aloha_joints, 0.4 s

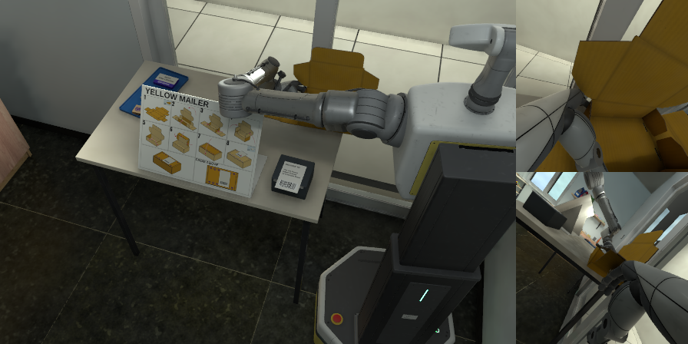R joints 33 38 -79 114 8 -20 29, 443 69 800, 18 42 -89, 20 87 45, 68, tips 11 4 134, 25 89 136, 7 87 135, -11 89 131. L joints 25 77 -48 90 142 -43 -5, 521 378 844, -29 -81 -52, -95 17 25, 104, tips 6 40 114, 25 -143 112, 8 -118 134, -12 -143 108. Torso joints 747. Base. Camera -787 406 2090, 61 8 -79, 12 -99 -1
[0.436, 1.339, -0.835, 1.578, 2.478, -0.748, -0.095, 1.00, 0.006, 0.040, 0.114, 0.025, -0.143, 0.112, 0.008, -0.118, 0.134, -0.012, -0.143, 0.108, 0.575, 0.670, -1.387, 1.997, 0.148, -0.352, 0.502, 0.66, 0.011, 0.004, 0.134, 0.025, 0.089, 0.136, 0.007, 0.087, 0.135, -0.011, 0.089, 0.131, 0.747, 0.000, 0.000, 0.000]

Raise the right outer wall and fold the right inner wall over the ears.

[0.417, 1.332, -0.821, 1.577, 2.488, -0.736, -0.127, 1.00, 0.006, 0.039, 0.115, 0.025, -0.142, 0.112, 0.004, -0.102, 0.136, -0.012, -0.143, 0.108, 0.598, 0.590, -1.325, 1.967, 0.161, -0.217, 0.487, 0.45, 0.013, 0.018, 0.134, 0.025, 0.082, 0.136, 0.007, 0.081, 0.135, -0.011, 0.082, 0.131, 0.747, 0.000, 0.000, 0.000]
